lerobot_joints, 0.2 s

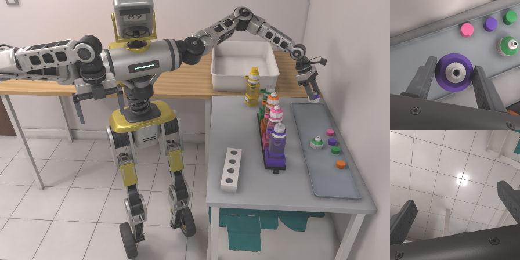R joints 133 52 -102 114 -58 99 -118, 348 -204 365, 0 0 -100, 0 100 0, 110. L joints 53 115 -84 81 -61 35 -15, 257 728 160, 45 25 -86, 47 -88 -1, 49. Torso joints 471. Base. Camera 1237 -276 903, -75 32 -58, 40 92 -2
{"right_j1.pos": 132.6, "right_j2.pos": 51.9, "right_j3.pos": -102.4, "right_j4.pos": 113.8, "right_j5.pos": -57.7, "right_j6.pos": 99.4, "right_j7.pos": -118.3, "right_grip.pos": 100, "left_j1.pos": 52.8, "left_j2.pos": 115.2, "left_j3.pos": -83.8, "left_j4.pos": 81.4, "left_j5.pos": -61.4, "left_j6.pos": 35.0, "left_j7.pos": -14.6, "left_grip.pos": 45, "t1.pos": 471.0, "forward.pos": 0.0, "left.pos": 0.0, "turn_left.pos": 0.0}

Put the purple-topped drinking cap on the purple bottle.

{"right_j1.pos": 132.6, "right_j2.pos": 52.0, "right_j3.pos": -102.4, "right_j4.pos": 113.8, "right_j5.pos": -57.7, "right_j6.pos": 99.4, "right_j7.pos": -118.3, "right_grip.pos": 100, "left_j1.pos": 55.5, "left_j2.pos": 116.9, "left_j3.pos": -79.7, "left_j4.pos": 86.9, "left_j5.pos": -60.1, "left_j6.pos": 41.0, "left_j7.pos": -23.9, "left_grip.pos": 37, "t1.pos": 471.0, "forward.pos": 0.0, "left.pos": 0.0, "turn_left.pos": 0.0}
